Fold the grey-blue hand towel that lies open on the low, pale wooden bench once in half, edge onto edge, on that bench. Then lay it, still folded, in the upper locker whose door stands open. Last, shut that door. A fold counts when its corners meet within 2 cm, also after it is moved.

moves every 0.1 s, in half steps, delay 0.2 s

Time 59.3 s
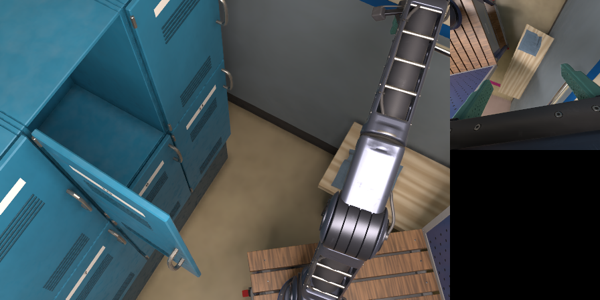C567 R592766426500600500488500599110e548744314

hold
R506516499500506500500
R514540497500514500500
R523574494500524500500
R533602491500534500500
R539622490500540500500
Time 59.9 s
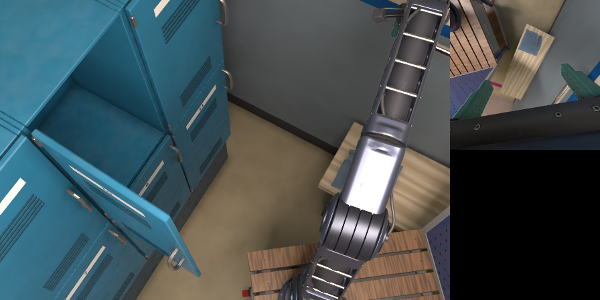C567 R594772426500600500495500600110e548744313

R543630490500544500500
R543632490500544500500
R543634490500544500500
R543634490500544500500
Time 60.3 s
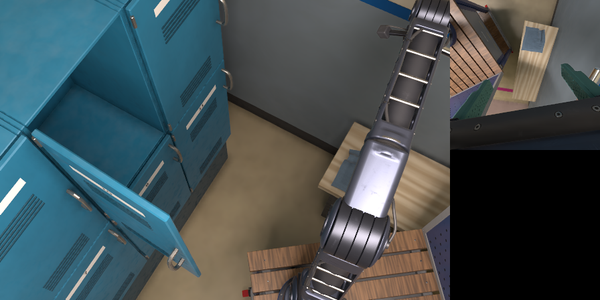C567 R601794424500600500520500598110e548743311

R543634490500546500500
R541634490500546498500
R541634490500546498500
R537634490500546500500
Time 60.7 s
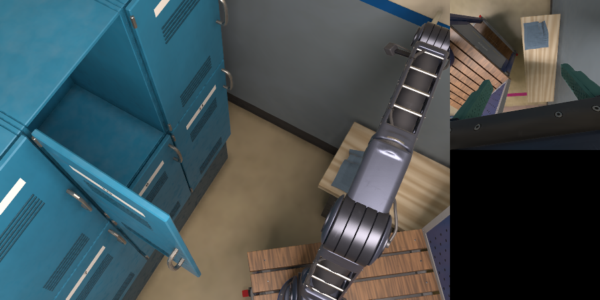C567 R608817423500600500545500589110e549744313

R535634492502546500500
R529636493502546500500
R526638495500546500500e515510549
R522636496500548500500
